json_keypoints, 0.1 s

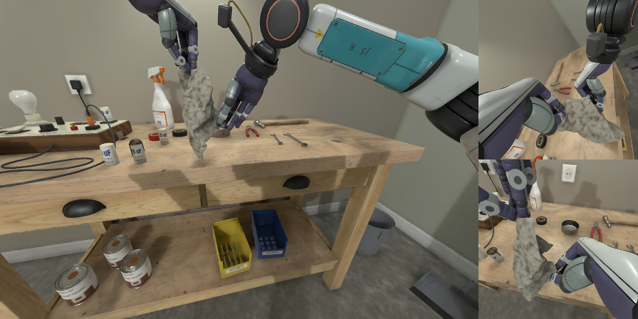R 604 -128 113, 2 54 -84, 94 -29 -16, 0, tips 15 41 123, 21 53 121, 4 49 124, -12 48 120, -27 74 108. L 637 -67 224, 12 -12 -99, -51 84 -16, 0, tips 17 -45 119, 21 -59 122, 4 -55 121, -12 -53 120, -27 -54 107. Camera 221 -33 183, 86 -32 -40, -35 -94 0
{"right": {"points": [601.6, -193.1, 213.9, 594.5, -125.5, 114.5, 613.4, -131.3, 111.2], "thumb": [15.3, 40.9, 122.6], "index": [20.9, 53.5, 120.7], "middle": [4.3, 48.6, 123.7], "ring": [-12.4, 47.7, 119.9], "little": [-27.5, 74.1, 107.7]}, "left": {"points": [623.0, -53.0, 342.8, 632.2, -58.7, 222.9, 642.5, -75.6, 226.1], "thumb": [16.6, -45.4, 118.8], "index": [20.7, -58.6, 122.0], "middle": [4.1, -54.5, 121.5], "ring": [-12.5, -52.7, 119.6], "little": [-27.5, -54.2, 107.0]}}

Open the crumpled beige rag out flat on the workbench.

{"right": {"points": [599.3, -193.3, 219.9, 590.0, -130.3, 117.6, 609.2, -135.3, 114.8], "thumb": [16.5, 56.0, 116.3], "index": [20.3, 45.9, 118.2], "middle": [4.8, 43.3, 121.3], "ring": [-12.4, 47.8, 119.9], "little": [-27.3, 73.8, 108.0]}, "left": {"points": [620.0, -50.9, 342.8, 626.1, -56.9, 222.7, 639.0, -71.8, 225.8], "thumb": [16.8, -52.5, 115.3], "index": [20.3, -50.2, 120.0], "middle": [4.2, -52.0, 120.5], "ring": [-12.5, -52.6, 119.6], "little": [-27.3, -55.0, 107.6]}}
